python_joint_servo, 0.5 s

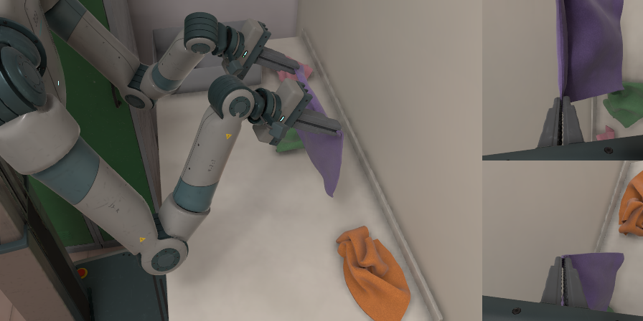R joints 19 9 -10 133 1 -93 -76, 650 -224 356, 85 0 -53, -53 0 -85, 4. L joints 28 -4 -40 120 -22 -98 -59, 650 3 357, 85 1 -53, -53 0 -85, 4. Torso joints 937. Base. Camera 258 -855 1029, 20 65 -73, 95 -30 -1
right.servo_j([0.338, 0.163, -0.177, 2.316, 0.016, -1.620, -1.329])
right.gripper.move(0.004)
left.servo_j([0.488, -0.073, -0.693, 2.101, -0.387, -1.714, -1.025])
left.gripper.move(0.004)
torso.move(0.937)
base.move(0.000, 0.000, 0.000)

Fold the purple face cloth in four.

right.gripper.move(0.007)
left.servo_j([0.488, -0.073, -0.694, 2.101, -0.387, -1.714, -1.027])
left.gripper.move(0.001)
